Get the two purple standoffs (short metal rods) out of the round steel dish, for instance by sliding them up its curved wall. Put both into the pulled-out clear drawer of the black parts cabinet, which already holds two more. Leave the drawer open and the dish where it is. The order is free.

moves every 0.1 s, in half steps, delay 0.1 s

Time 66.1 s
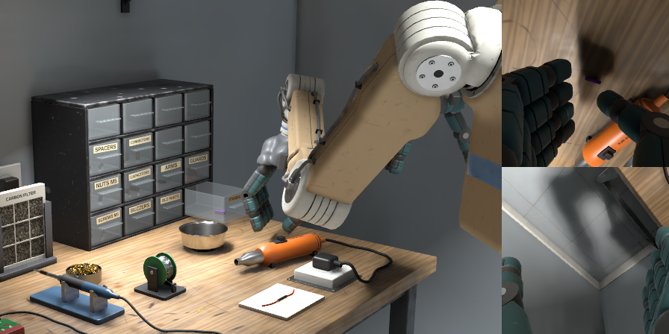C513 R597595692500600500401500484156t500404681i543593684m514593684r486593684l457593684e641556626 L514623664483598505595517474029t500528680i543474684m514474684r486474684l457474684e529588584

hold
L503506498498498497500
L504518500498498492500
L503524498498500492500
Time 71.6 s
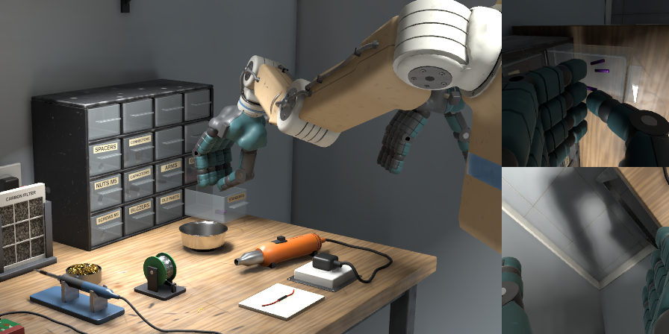C513 R597595692500600500401500484156t500404681i543593684m514593684r486593684l457593684e641556626 L483612706465590525573543446000t500515680i543491684m514491684r486491684l457491684e527558608

L504500495t500503499i500493500m500493500r500493500l500493500
Lt500510500i500487500m500493499r500487500l500487500
Lt500512501i500488500m500487500r500488500l500488500
Lt500509501m500492500
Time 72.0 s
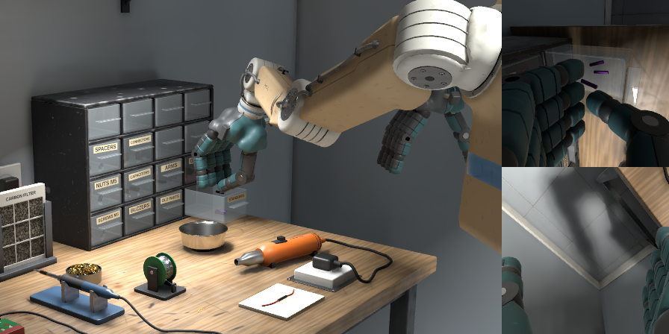C513 R597595692500600500401500484156t500404681i543593684m514593684r486593684l457593684e641556626 L484613706465590525573543446005t500516680i543486684m514486684r486486684l457486684e527558608

hold
hold
hold
hold
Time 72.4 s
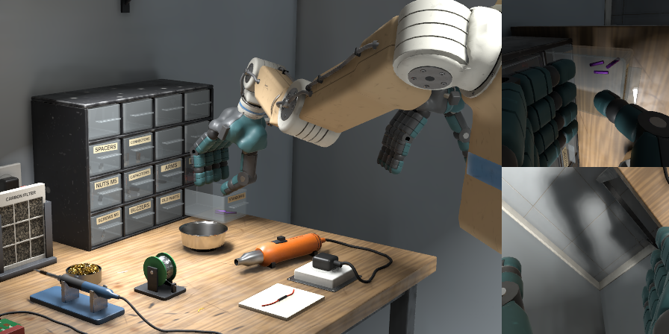C513 R597595692500600500401500484156t500404681i543593684m514593684r486593684l457593684e641556626 L484613706465590525573543446021t500525681i543478684m514478684r486478684l457478684e527558608

L505494493
L504494491
hold
hold
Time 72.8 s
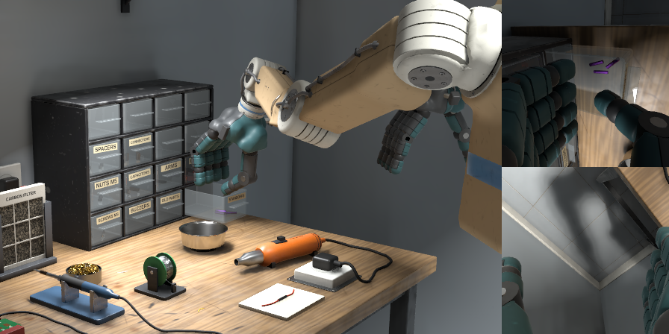C513 R597595692500600500401500484156t500404681i543593684m514593684r486593684l457593684e641556626 L484613706465590525573543446021t500525681i543478684m514478684r486478684l457478684e527558607

hold
Lt500490497i500496500m500496500r500496500l500496500
Lt500488496i500493502m500493502r500493502l500493502
Lt500489496i500493502m500493502r500493502l500493502
Lt500489495i500493501m500493501r500493501l500493501
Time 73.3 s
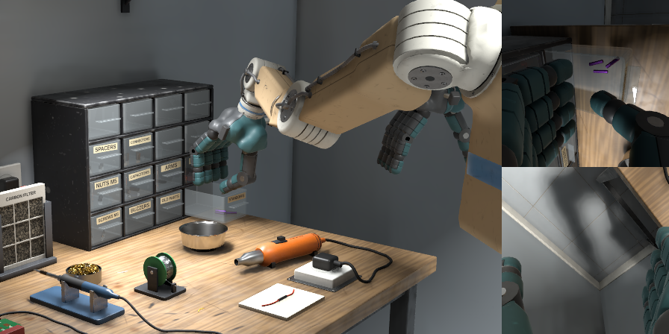C513 R597595692500600500401500484156t500404681i543593684m514593684r486593684l457593684e641556626 L484613706465590525573543446019t500518679i543474685m514474685r486474685l457474685e527558607

Lt500489495i500494500m500494500r500494500l500494500
Lt500489495i500495500m500495500r500495500l500495500
Lt500489494i500494500m500494500r500494500l500494500
Lt500490495i500494501m500494501r500494501l500494501
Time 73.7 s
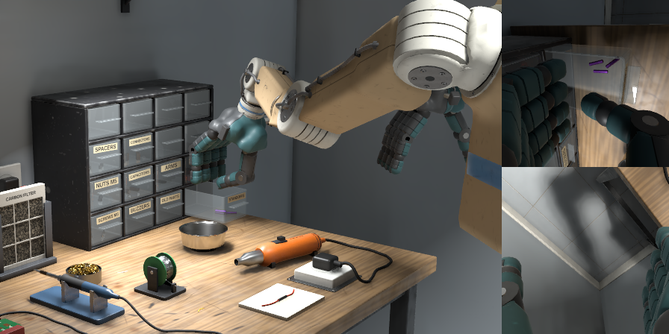C513 R597595692500600500401500484156t500404681i543593684m514593684r486593684l457593684e641556626 L484613706465590525573543446015t500507674i543467685m514467685r486467685l457467685e527558607

Lt500491495i500494500m500494500r500494500l500494500
Lt500492496i500494500m500494500r500494500l500494500
Lt500492497i500495500m500495500r500495500l500495500
Lt500493497i500494500m500494500r500494500l500494500
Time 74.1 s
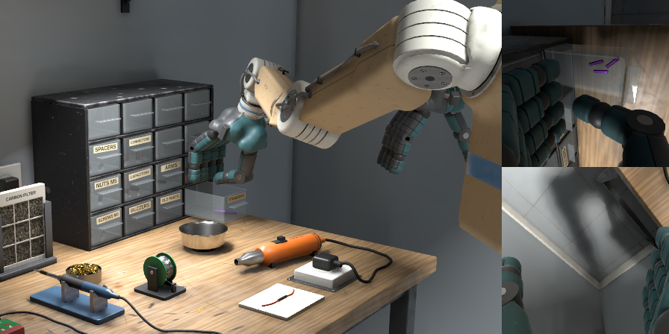C513 R597595692500600500401500484156t500404681i543593684m514593684r486593684l457593684e641556626 L484613706465590525573543446013t500498669i543460686m514460686r486460686l457460686e527558607

L507494492t500491495i500489499m500489499r500489499l500489499
L523490475t500493496i500489499m500489499r500489499l500489499
L538484455500496500500i500489499m500489499r500489499l500489499
L538484441497476495500t500497499i500489499m500489499r500489499l500489499
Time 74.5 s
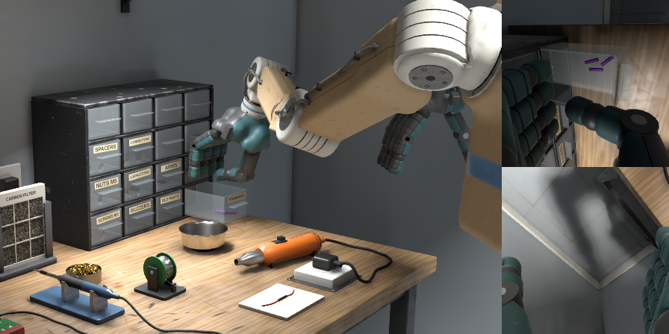C513 R597595692500600500401500484156t500404681i543593684m514593684r486593684l457593684e641556626 L488612701465590525573544447016t500490665i543447685m514447685r486447685l457447685e527566603

L528486437493454488500i500492499m500492499r500492499l500492499
L517492437492444482500
L506494434493442481500
L493498428494442482500
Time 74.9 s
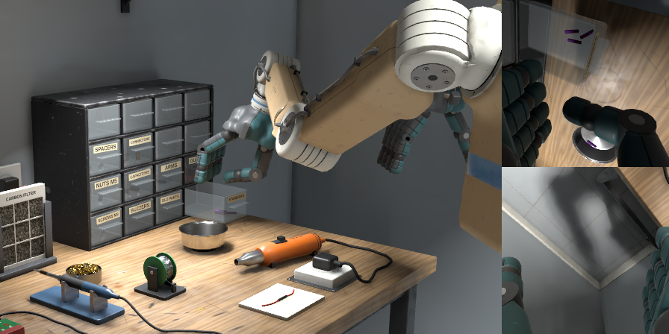C513 R597595692500600500401500484156t500404681i543593684m514593684r486593684l457593684e641556626 L491611688468594509592533477023t500488664i543440684m514440684r486440684l457440684e525567601

L485500426496442481500
L478504427498442480500
L473506430501442481500
L468510433503442482500
